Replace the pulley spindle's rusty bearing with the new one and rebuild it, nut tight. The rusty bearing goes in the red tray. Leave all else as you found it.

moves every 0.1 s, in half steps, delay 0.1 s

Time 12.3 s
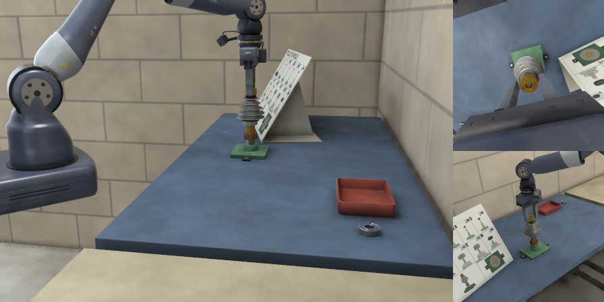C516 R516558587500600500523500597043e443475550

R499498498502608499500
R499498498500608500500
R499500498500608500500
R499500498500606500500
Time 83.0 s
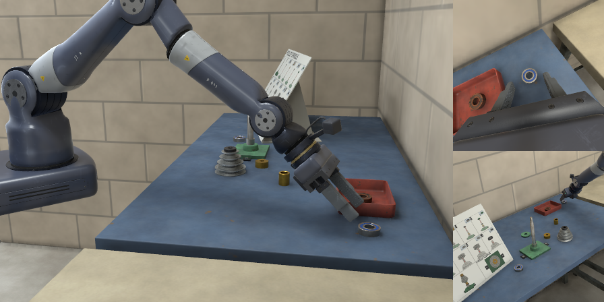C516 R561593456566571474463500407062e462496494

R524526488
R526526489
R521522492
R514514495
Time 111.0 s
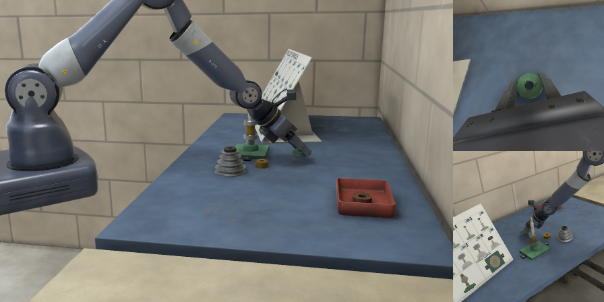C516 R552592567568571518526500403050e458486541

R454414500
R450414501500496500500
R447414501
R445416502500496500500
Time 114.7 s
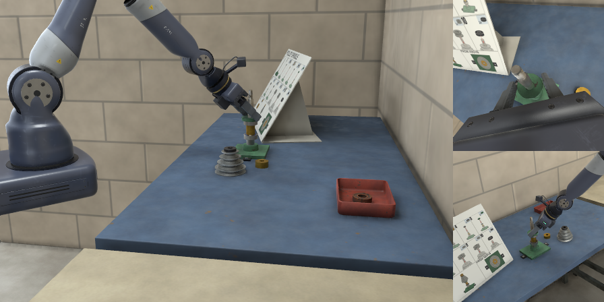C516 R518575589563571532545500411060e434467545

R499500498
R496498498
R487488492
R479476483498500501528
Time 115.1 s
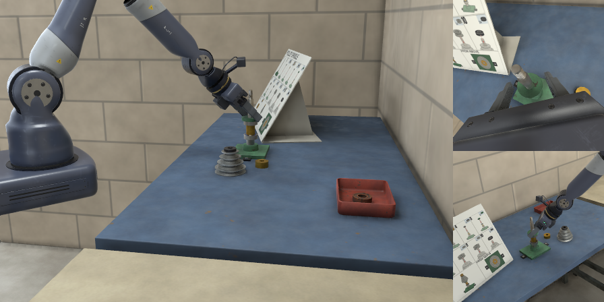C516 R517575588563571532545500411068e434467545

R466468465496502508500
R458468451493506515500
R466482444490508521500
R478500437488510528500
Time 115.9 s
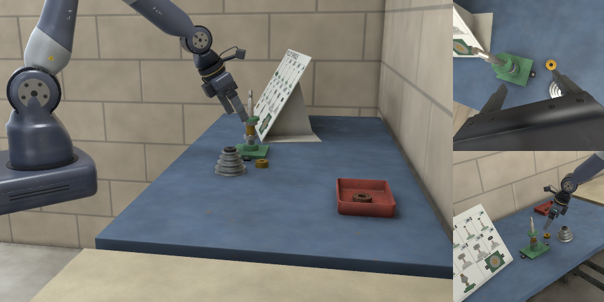C516 R507571567542590516535500406096e424460536

R489514442490512531500
R489512442490512531500
R488512445492512530500
R488512448492512530500
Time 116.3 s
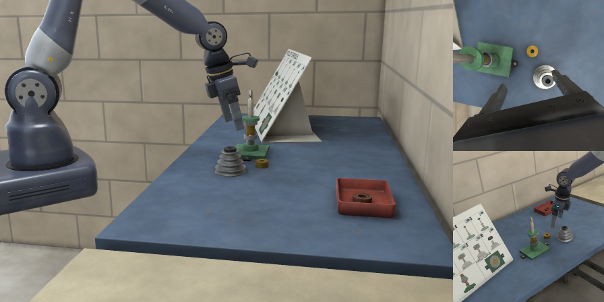C516 R504574555521598506526500404096e428462534

R489520449492512527500
R489528456494510523500
R492534471496506515500
R496532488
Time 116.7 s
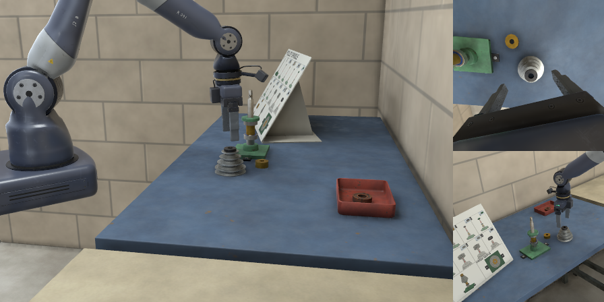C516 R502579545501600501518500402096e436465532

R499518498
R499504498500500500500
hold
hold
R498514501
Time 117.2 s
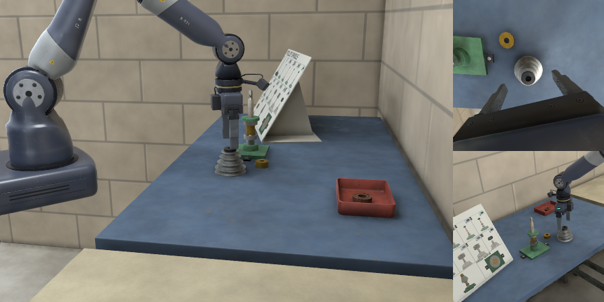C516 R502582544500600500518500402096e439467532

R498530501
R500546500
R500556500
R500556500
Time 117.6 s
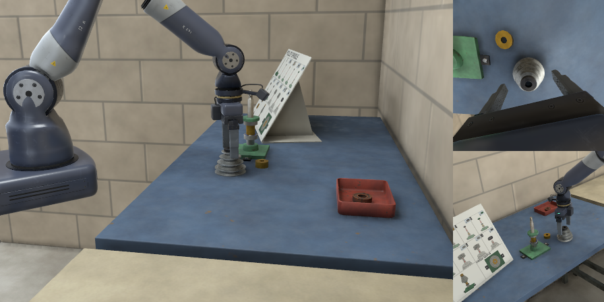C516 R502590544500600500518500402096e442470533

R497550500
R497538500
R500524500
R500512500
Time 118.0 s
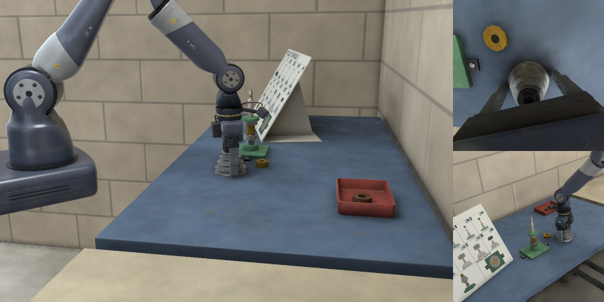C516 R502600544500600500518500402096e449475534

hold
hold
R499498498500500500460
R499498498500500500460
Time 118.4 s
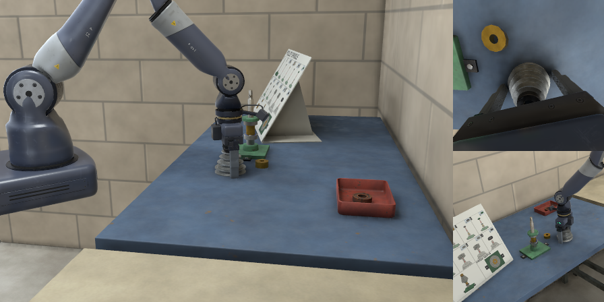C516 R502601544500600500518500402096e450476534

R499498498500500500460
R500498500500500500460
R500498500500500500490
R500498500500500500490
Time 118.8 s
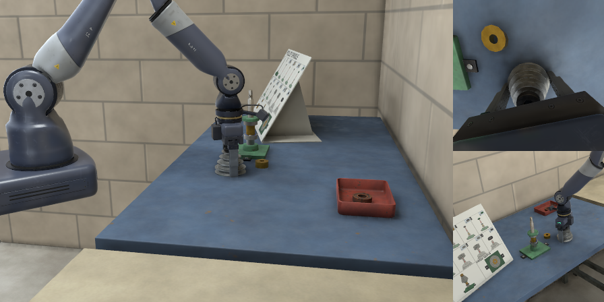C516 R502601544500600500518500402079e450476534

R499496498500500500490
R498482501
R500462503
R502436506500498500500
R504414512500496500500
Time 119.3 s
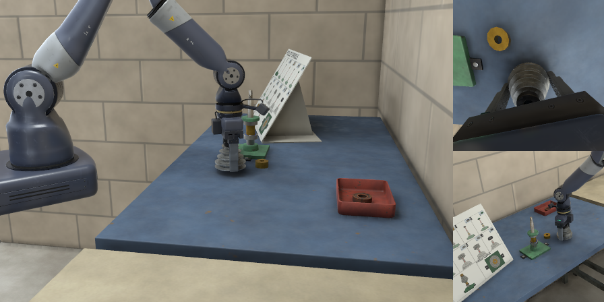C516 R502596545500600500518500402078e448474534

R506404525500494500500
R507404531500494500500
R511404536500492500500
R512404538500492500500
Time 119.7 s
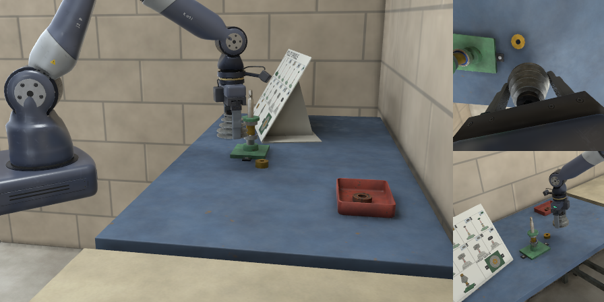C516 R504576550500600500523500403078e438467534

R513410542500492500500
R516414550500490500500
R521426561500486500500
R524438573500486500500
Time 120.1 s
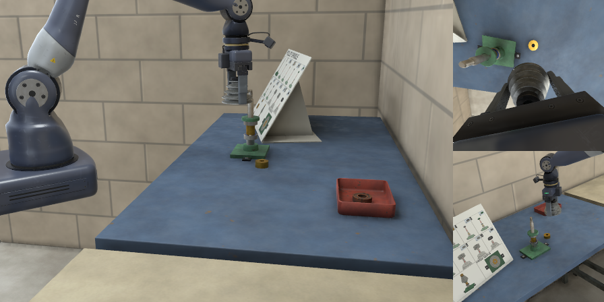C516 R507557561500600500530499405078e433464536

R527454584500484500500
R526472587503484500500
R524490580503486500500
R522502570500488500500
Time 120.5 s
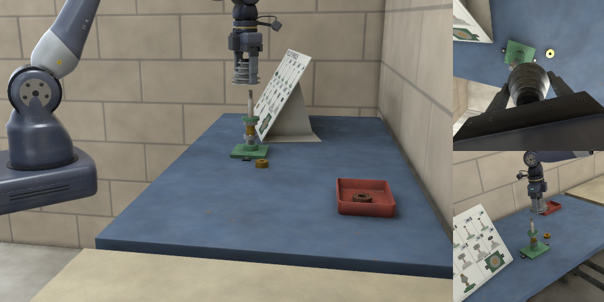C516 R513548580500600500541500409078e437469544

R514516541
R505524518502498499500
R500516503
hold
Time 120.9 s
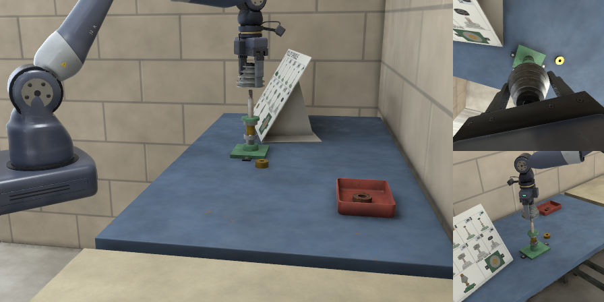C516 R516553588500600500545500411078e442474550

hold
hold
R500508497
R500522497
R500534497
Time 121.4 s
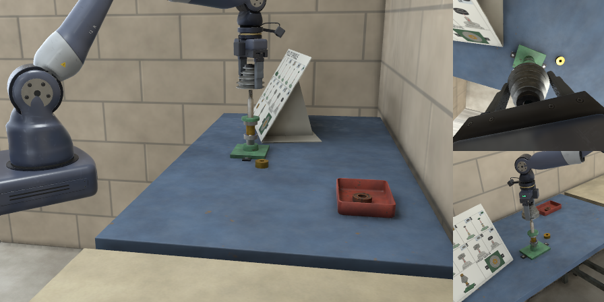C516 R516554588500600500545500411078e443474550

R499536498
R499536498
R499534498
R499532498
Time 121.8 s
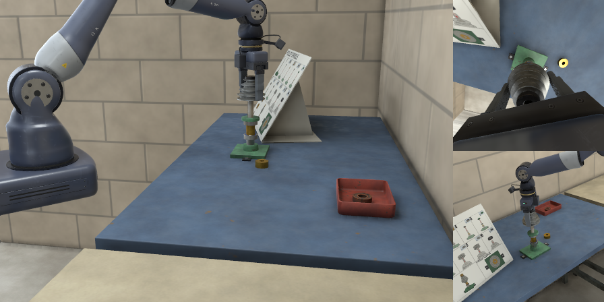C516 R516562588500600500545500411079e445476551

R499530498
R500528500
R500528500
R500524500
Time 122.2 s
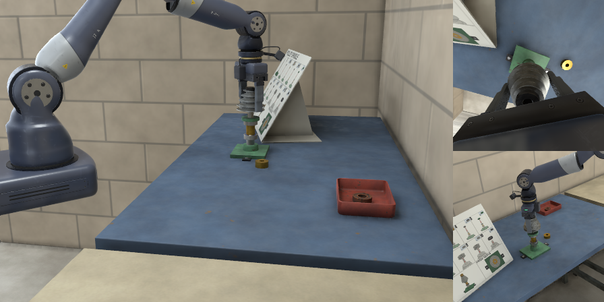C516 R516570588500600500545500411078e447478551

R500516500
R500508500
hold
hold
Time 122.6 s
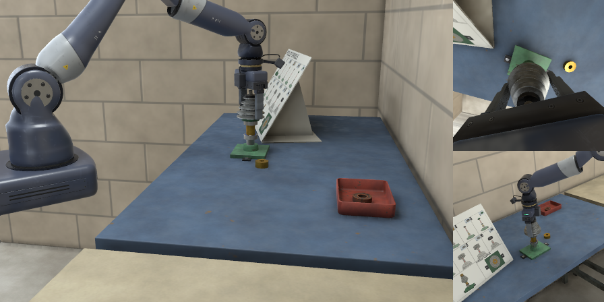C516 R516574588500600500545500411078e448479552

R499500498500500500518
hold
hold
hold
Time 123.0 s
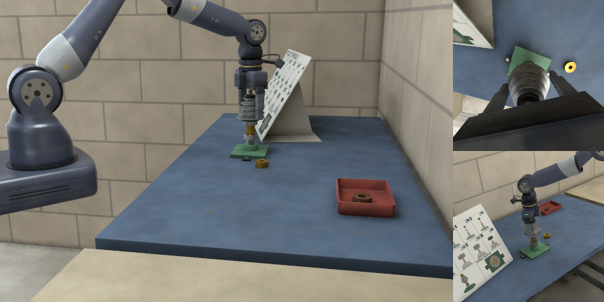C516 R516575588500600500545500411090e448479552

hold
hold
R499488498
R499470498
R499444498500498500500
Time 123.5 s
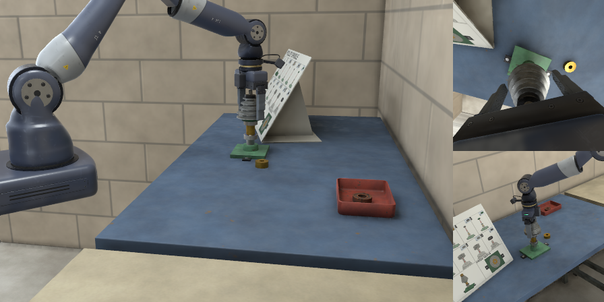C516 R516574588500600500545500411096e448479552

R498418497500496500500
R499406488500490500500
R502410479500480500500
R504432471500470500500
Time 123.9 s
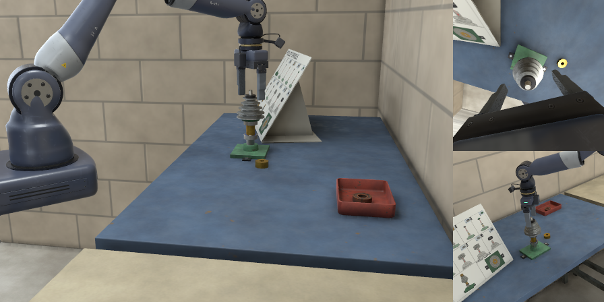C516 R516558587500600500549500413096e444475550

R505458465500466500500
R505484465500464500500
R506500467499462498500
R506516467499462498500
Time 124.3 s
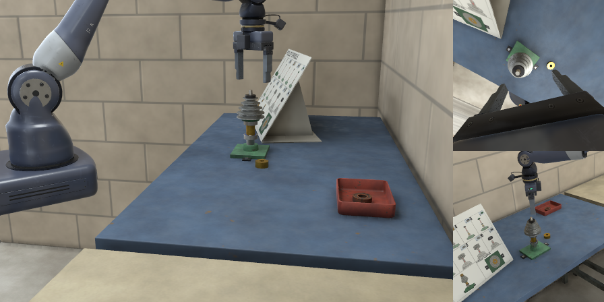C516 R518548580500600500569500427096e442472546

R505532465500464500500
R505546465498464501500
R506556467498464501500
R506560467500464500500
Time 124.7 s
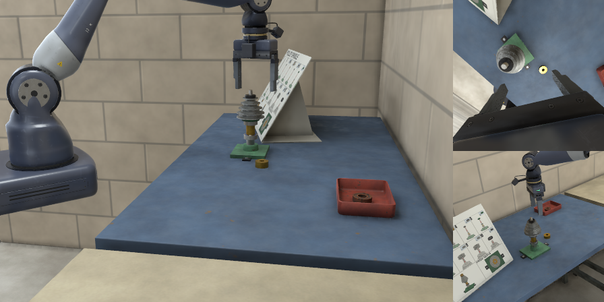C516 R519555573500600500587500450096e443472543

R505562465500464497500
R505564465499464498500
R505562465500464500500
R505562465500464500460
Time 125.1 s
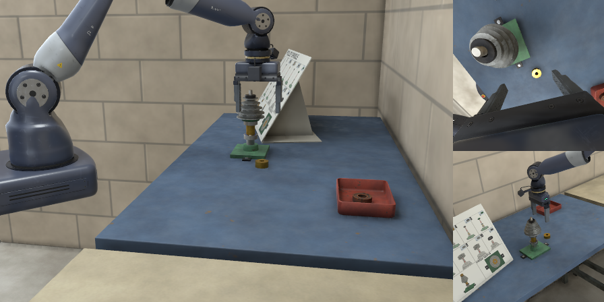C516 R521569565500600500597500476096e447475541

R506562464499464498460
R506564467499466498460
R505566469500468500500
R502560479500476500500
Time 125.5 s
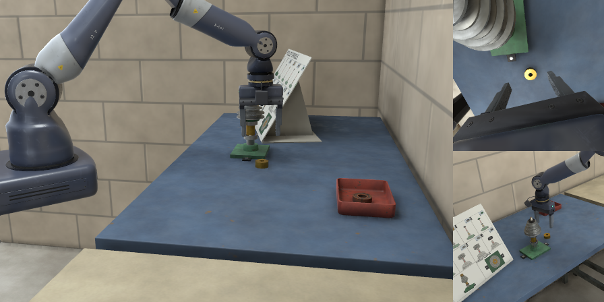C516 R522583558500600500600500503074e452479539

R500548490
R500530497499498498500
R499512498
R499502498500500500500
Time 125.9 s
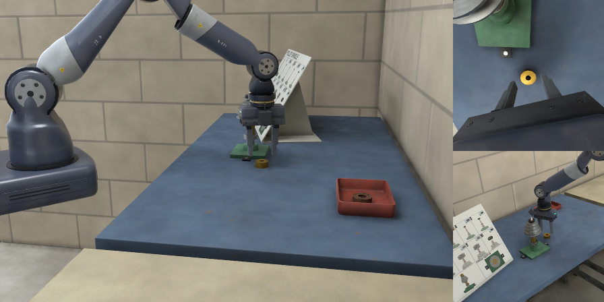C516 R523594555500600500599500514052e457484539

hold
hold
R497512500
R497526500
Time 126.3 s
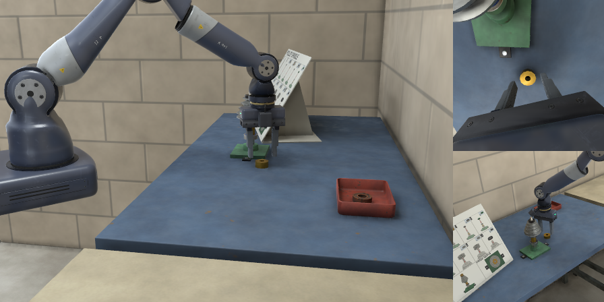C516 R523595555500600500599500514052e457484539

R497530500
R498526501
R497514500
hold
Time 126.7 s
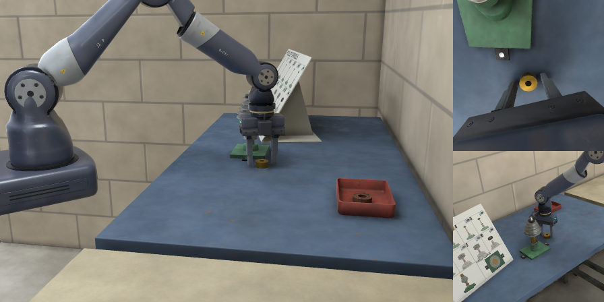C516 R522600555500600500599500514052e459487539

R499498498
R500498500500500500460
R500498500500500500460
R497498500500500500460
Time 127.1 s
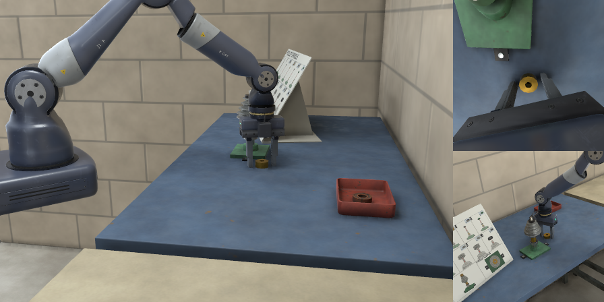C516 R522601555500600500599500514052e460487539

R497498500502500499460
R499498498502500499465
hold
R499496498
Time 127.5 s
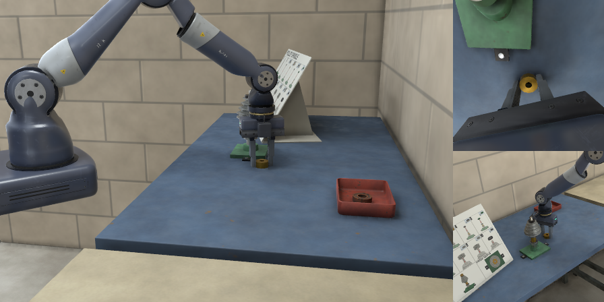C516 R522601555500600500599500514034e459487539

R498480501500498500500
R498460501500496500500
R497434507500488500500
R495414513500480500500
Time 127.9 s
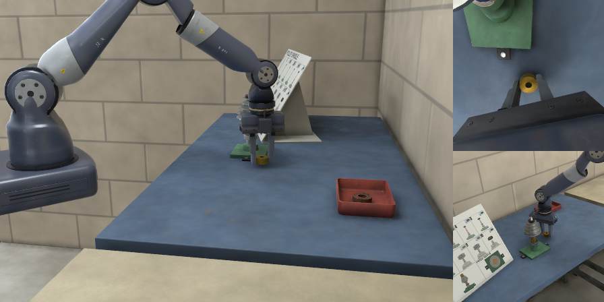C516 R522597555500600500599500516034e458485539

R494416519500472500500
R493424522500466500500
R493430525500464500500
R493432525500464500500
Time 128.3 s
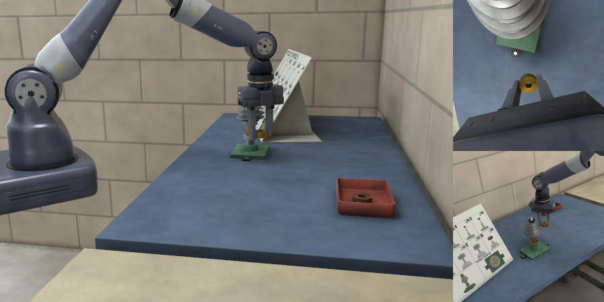C516 R522580559500600500594500535034e451478539

R494432523500464500500
R494432523500464500500
R493434525500464500500
R492440523498466501500
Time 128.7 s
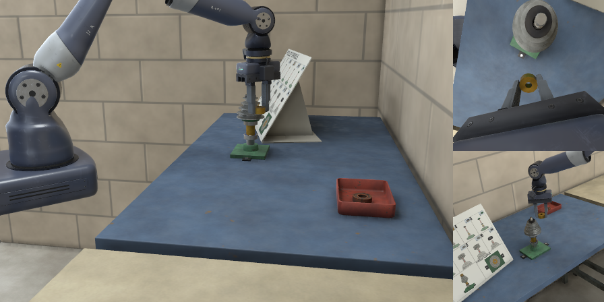C516 R521565565500600501580500560034e445474540

R494446523500464500500
R496452525500464500500
R494462523500466500500
R493470525500464500500
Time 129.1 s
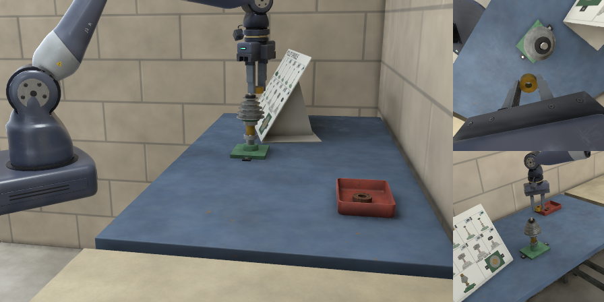C516 R519553570500600500561500579034e442472542

R493478525500464500500
R494484523500464500500
R493490522500464500500
R493494525500464500500
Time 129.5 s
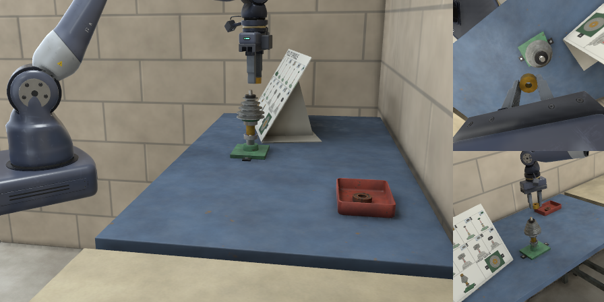C516 R518548575500600500540500592034e442472544

R494496523502464499500
R494498523502464499500
R493498525500464500500
R493500522499466498500
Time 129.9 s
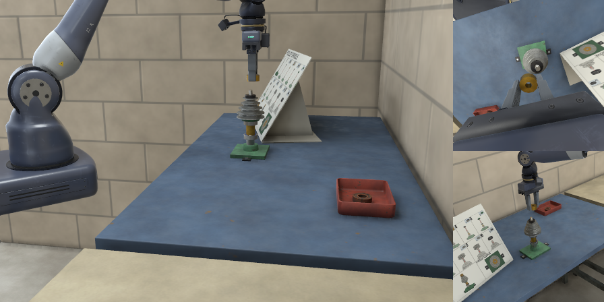C516 R517547582500600501509499600034e441472546

R495502521499468498500
R494506519500470500500
R496518512500480500500
R497526507500490500500
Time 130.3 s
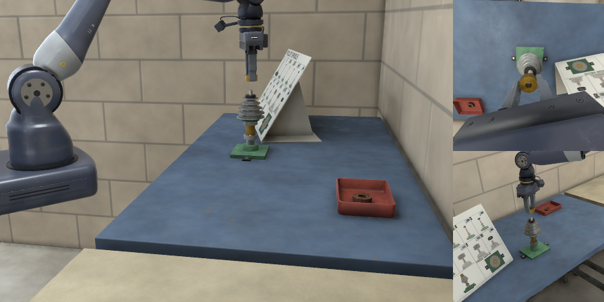C516 R516549587500600500484500599034e442473549

R498518501
hold
hold
R499498498
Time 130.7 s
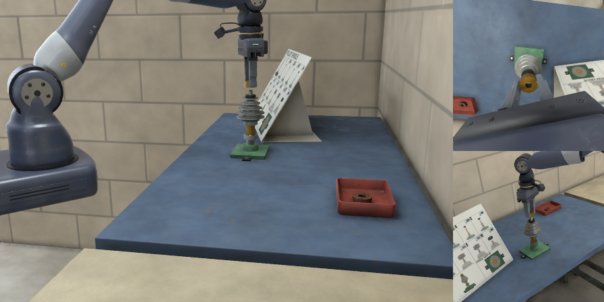C516 R516553588500600500479500598034e442474550

hold
R496504498
R496510498
R499512498
R499512498
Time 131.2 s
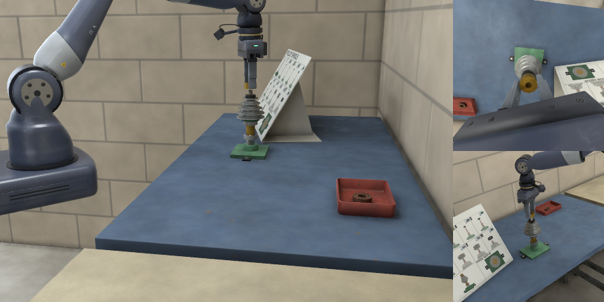C516 R516554588500600500480500598034e442474550

R499510498
R499508498
hold
hold
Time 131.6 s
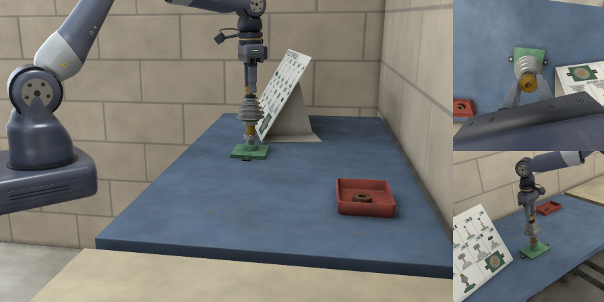C516 R516556587500600500480500598034e443475550

R499502498502544499500
R499502498502590499500
R499502498503608500500
R499502498503608500500
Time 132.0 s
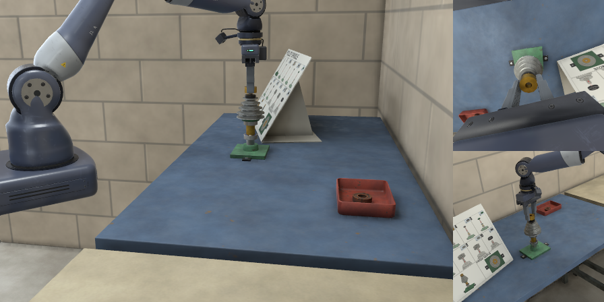C516 R516557588500600500513500599034e443475550

R499500498503610500500
R499500498503610500500
R499500498503608500500
R499500498502608499500
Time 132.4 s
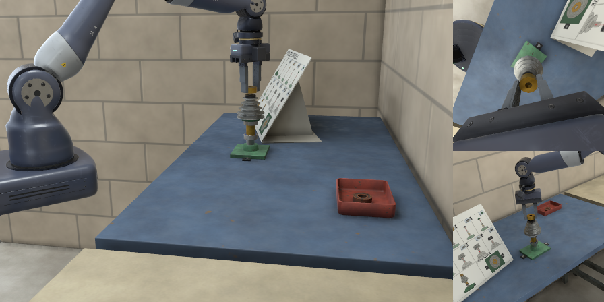C516 R516557588500600499582501558034e443475550

R499500498503608498500
R498500497503608498500
R498500497502608499500
R498500497502606499500
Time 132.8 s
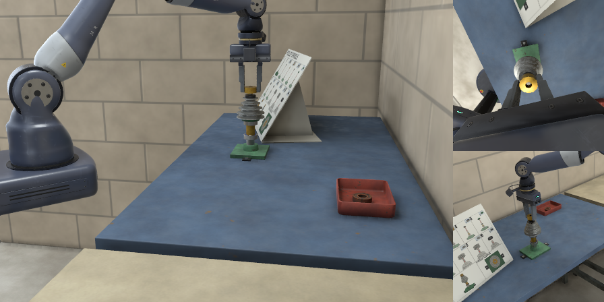C516 R516557588500600500598500479034e443475550

R498500497502608499500
R498500497502608499500
R498500497502606499500
R496500498503608500500
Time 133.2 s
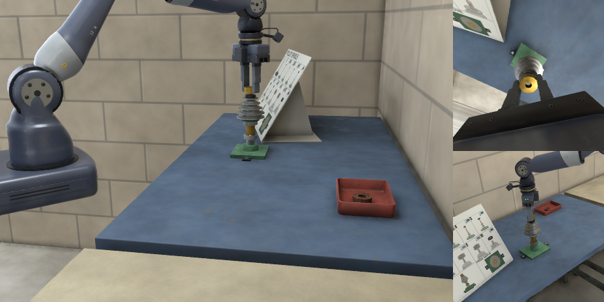C516 R516557588500600500552500414034e443475550

R496500498503608500500
R496500498503608500500
R496500498503606500500
R497500500503608500500
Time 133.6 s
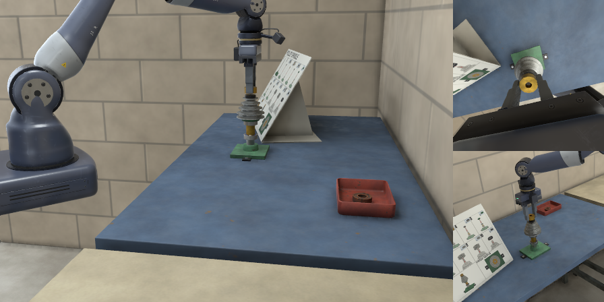C516 R516557587500600499482499402034e443475550

R497500500503608500500
R497498500504606499500
R497498500503608498500
R497498500503610498500
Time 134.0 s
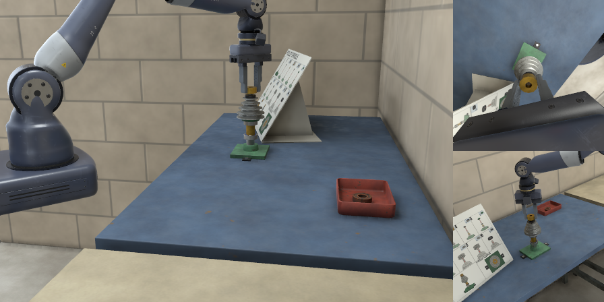C516 R516557587499600499411499454034e443475550

R497498500503608498500
R497498500502606499500
R499498498502608499500
R499498498502600499500
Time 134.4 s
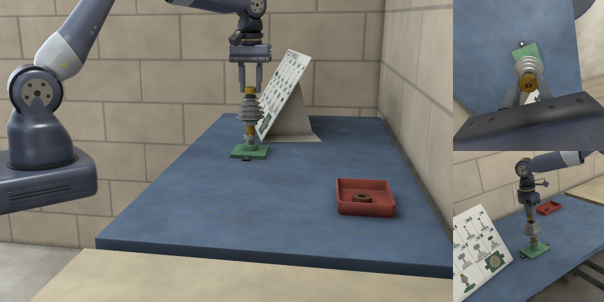C516 R516557587499600500406500535034e443475550

R499498498502562499500
hold
hold
hold
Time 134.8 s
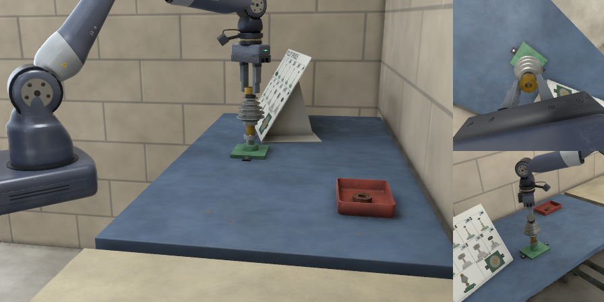C516 R516557587499600500433500574034e443475550

R499498498502500499510
R499498498502500499509
hold
hold
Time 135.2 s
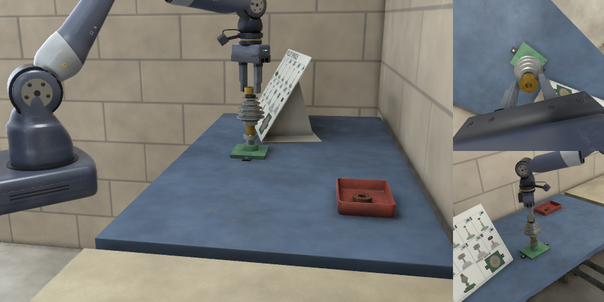C516 R516557587500600500433500574044e443475550

R499498498500476500500
R497498500499432498500
R497500500499402498500
R499498498500394500500
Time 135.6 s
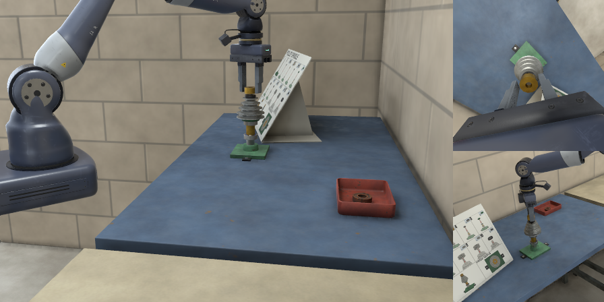C516 R516557587500600500417500556043e443475550

R499498498500392500500
R499498498499392498500
R499498498499392498500
R499498498500392500500
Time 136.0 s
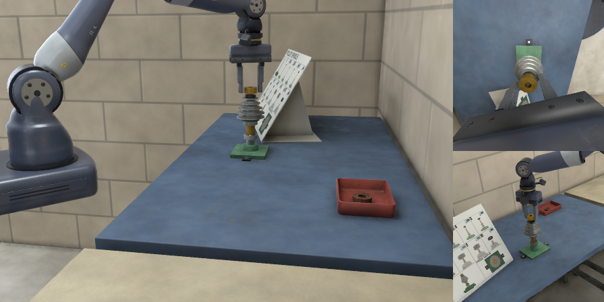C516 R516557587500600500402500478043e443474550

R499498498498392501500
R499500498497394500500
R499500498499392498500
R499498498500394500500
